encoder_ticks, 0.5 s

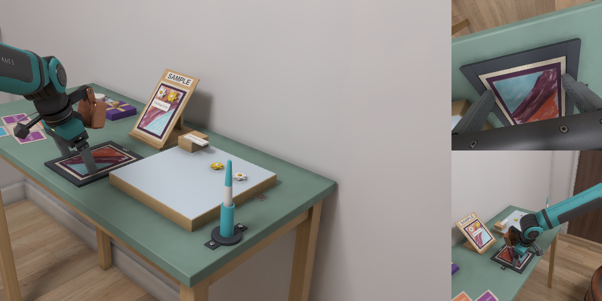R joints -44 10 104 -13 54 44, 606 473 -7, 28 3 -96, -11 99 0, 101. Camera 200 -510 514, 60 68 -43, 76 -65 4
1546,2160,3227,1903,2660,2548,101

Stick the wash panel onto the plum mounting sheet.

1560,2189,3175,1878,2653,2545,50
